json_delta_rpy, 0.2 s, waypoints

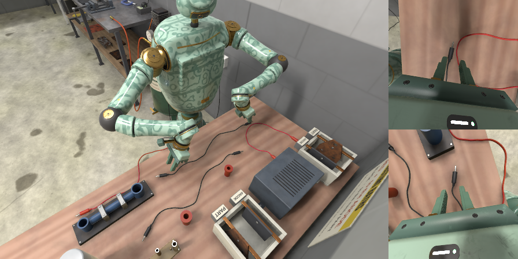R 376 -391 71, -6 -41 -91, -99 16 -1, 30. L 386 94 66, 8 41 -91, 99 -16 2, 30. Base. Camera 798 -599 842, -51 41 -76, 62 78 0

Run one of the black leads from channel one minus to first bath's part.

{"right": {"position": {"x": -5.9, "y": -10.7, "z": -8.0}, "rotation": {"roll": -0.5, "pitch": 0.5, "yaw": -3.0}}, "left": {"position": {"x": -4.0, "y": -1.9, "z": -4.0}, "rotation": {"roll": 0.5, "pitch": 0.5, "yaw": 2.0}}, "base": {"forward": 0.4, "left": 0.3, "turn_left": 0.0}}
